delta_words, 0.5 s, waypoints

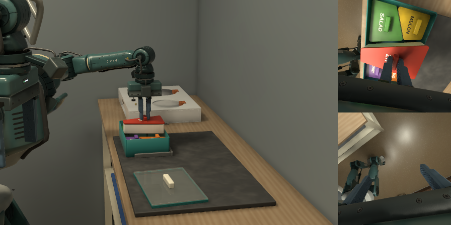R -243 268 771, 0 100 0, -15 0 -99, 110. L -82 480 1703, 0 100 0, 98 0 19, 12. Base. Camera 603, 0 26 96, 100 0 0

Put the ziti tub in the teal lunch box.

R right 0 L down 23 close 11 B500500500
